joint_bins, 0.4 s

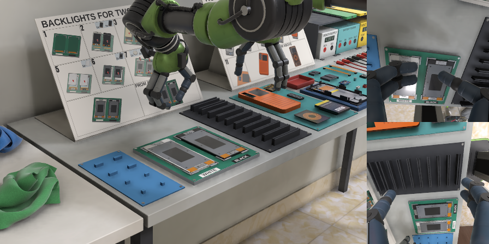R joints -23 -11 105 -17 -57 -152, 438 -97 939, 0 0 -100, -100 -1 0, 115, tips 0 -66 146, 12 65 147, -12 65 147. L joints -3 9 75 44 -80 90, 518 113 893, 1 -6 -100, 6 -100 6, 31, tips 0 25 129, 12 -24 130, -12 -23 131. Torso joints 812. Base. Camera -379 924 1366, 67 -63 -39, -68 -73 3

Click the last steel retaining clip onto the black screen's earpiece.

128 128 128 128 128 128 233 128 128 128 128 128 128 128 128 128 154 135 132 132 98 111 89 128 132 128 128 125 128 128 124 128 128 128 128 128
